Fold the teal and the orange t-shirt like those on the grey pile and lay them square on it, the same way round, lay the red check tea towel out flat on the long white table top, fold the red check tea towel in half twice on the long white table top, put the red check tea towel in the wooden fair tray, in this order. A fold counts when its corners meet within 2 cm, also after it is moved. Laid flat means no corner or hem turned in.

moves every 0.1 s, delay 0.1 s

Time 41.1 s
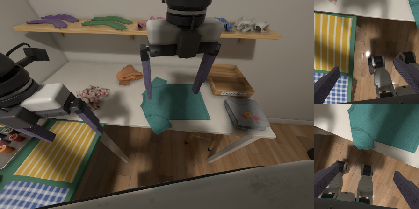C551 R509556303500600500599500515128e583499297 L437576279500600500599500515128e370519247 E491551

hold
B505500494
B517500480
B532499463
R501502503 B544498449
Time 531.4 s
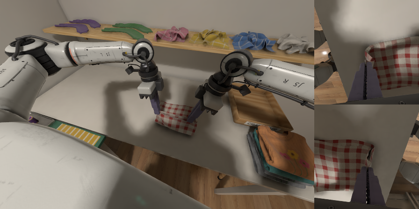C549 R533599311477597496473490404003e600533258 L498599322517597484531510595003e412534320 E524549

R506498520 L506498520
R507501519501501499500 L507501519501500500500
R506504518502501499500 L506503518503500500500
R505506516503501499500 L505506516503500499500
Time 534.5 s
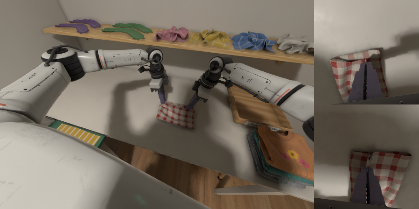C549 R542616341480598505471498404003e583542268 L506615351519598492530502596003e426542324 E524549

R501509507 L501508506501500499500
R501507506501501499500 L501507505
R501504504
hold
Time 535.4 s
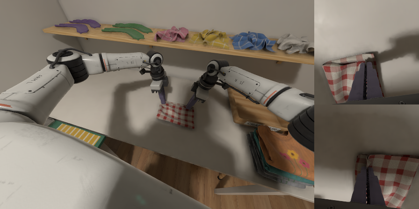C549 R542620345480598506470500404003e579544270 L507619354520598494530500596003e428544324 E524549

R497492495 L497492492e494491500
R497490493 L496491490e491491499
R497489492 L495490487
R496488491 L495488485
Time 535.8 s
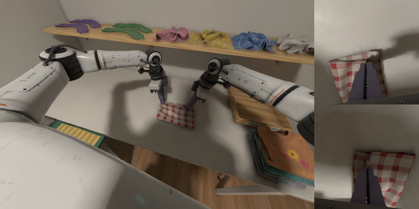C549 R541616342481598506470500404003e582542269 L506615350520598494529500596003e425541324 E524549

R496486490 L494487484
R495484489501500500500 L494486482501500500500
R495484488502500500500 L493485481502499500500
R495484487502500500500 L493485480502499500500
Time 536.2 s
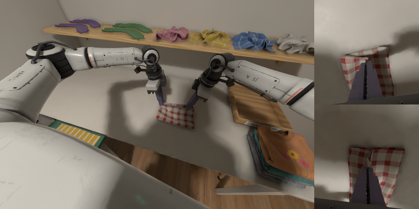C549 R539610338481598507470501405003e587539267 L503609343520598496529498596003e419538322 E524549

R495485487502500499500 L493487480502500499500
R495487487502501499500 L494491481502500499500
R496490488502501499500 L495495483
R496492489502500500500 L496497485501499500500
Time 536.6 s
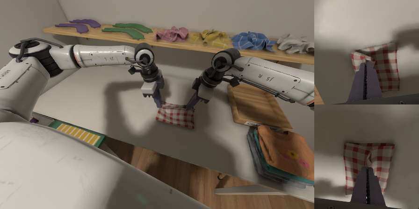C549 R537604332482598511469505405003e592535264 L501604334522598499528494596003e413536321 E524549

R496495490502500500500e507491495 L496498487502499500500
R496496492e505492496 L496499489502500499500
R498497494e503498498 L497500493
R499499497500500500500 L499501497500500500500
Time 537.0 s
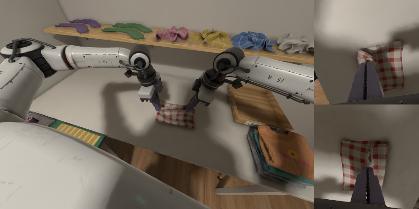C549 R535601328482597514469508405003e596532261 L499603329522597502528492596003e410536319 E524549

hold
hold
hold
hold
R501501503 L501500503
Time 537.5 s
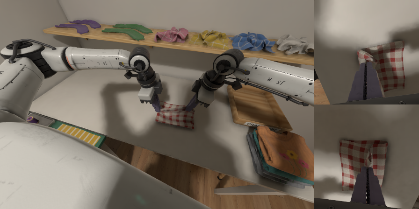C549 R535602328482597514469508405003e596533261 L499604329522597502528492596003e409536319 E524549

R502502506 L502502506
R503504507499500500500 L503503507499500501500
R503505507 L503504508
R504506508499500500500 L504504509499500500500
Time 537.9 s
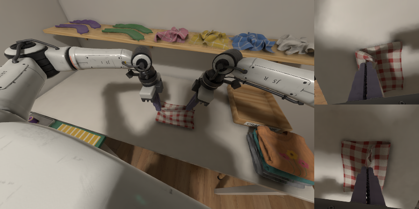C549 R536603330482598513469507405003e595533262 L500605331521598501528493596003e411536320 E524549

R504506509499500500500 L504505510499500500500
R504507510498500500500 L504506510499500500500
R504509510 L504507511499501500500
R503510510498499501500 L504508512498501500500
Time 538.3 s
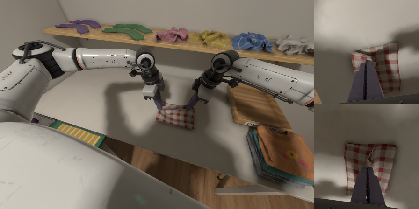C549 R538606334482598511469505405003e592535264 L501608335521598499528495596003e413537321 E524549

R504511511498499501500 L504509511498500501500
R504512511498500501500 L504511511498500501500
R504513510498500500500 L504512512498501501500
R504513510498499500500 L504511512
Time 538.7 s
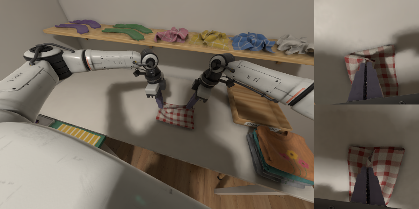C549 R540611339480598507470501405003e587539267 L503612340520598495529499596003e417539322 E524549

R504513509 L503510511498500500500
R504512509499500501500 L503510510498500500500
R504512509499500501500 L504509510
R503511508499500500500 L504509510499500501500
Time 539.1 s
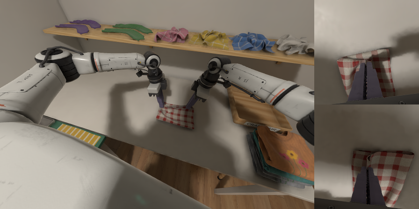C549 R541617343479598504471498404003e581542269 L505617345520598492530502595003e422542323 E524549

R503510507499500500500 L503509509
R502508506 L502507507499500500500
R502507504 L502506506
R501506504 L502505504
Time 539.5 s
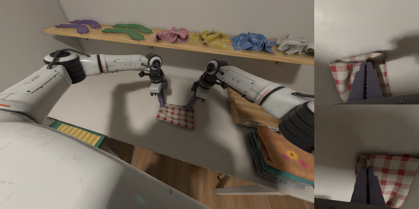C549 R542621345479598503471496404003e575545271 L506620349519598491530503595003e426544323 E524549

R501505504 L501504504
R501504503 L500503503
R501504502 L501503503
hold
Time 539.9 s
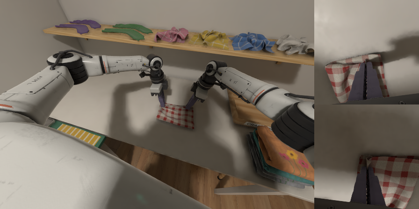C549 R543623347479598503471497404003e573546272 L507622350519598491530503595003e427545324 E524549

R500502500499500500490
hold
hold
hold
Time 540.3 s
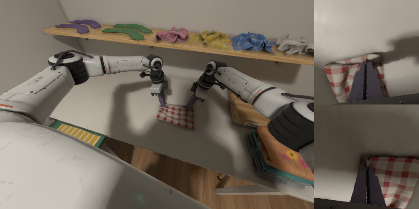C549 R543623347479598502471496404003e571546273 L507622351519598491530503595003e428545324 E524549

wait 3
R502501502503500499500 L499500501502500500500
R502501505506501498511 L499500503505499499511
R503500506507502498500 L501500505507499498500
R503500507507502498525 L502500507506499498525
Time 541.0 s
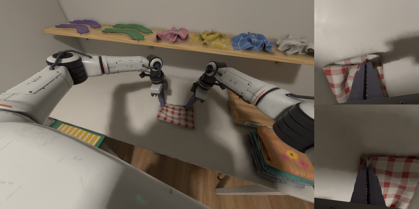C549 R543623348480598506471500404003e574546272 L506622351520598495529500596003e426545324 E524549

R502500507506501498500 L503499508505499498500
R502499508505501498512 L503499509505499498523
R503499507504501499500 L503499509505499498500
R502498506504501499500 L502498508504499499500
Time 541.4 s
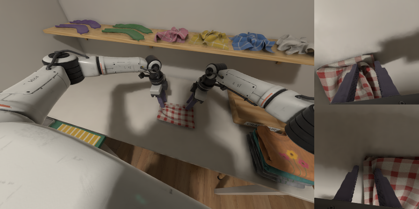C549 R544623351483597515469510405040e579545270 L508622355523597503527490596040e424544323 E524549

R501493503504501499500 L501492505503499499500
R500488499 L501487502502499499500
R500490499501500499500 L500490500
R499496500 L500496500501500500500
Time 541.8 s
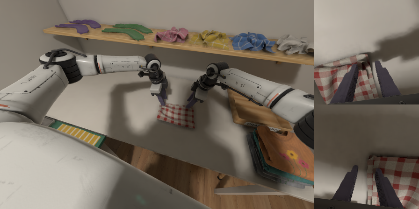C549 R545620352484597520468514406040e582543269 L508619357524597508526485596040e423543323 E524549

L500500500
hold
R500499499 L500500499
R500496496 L499497497
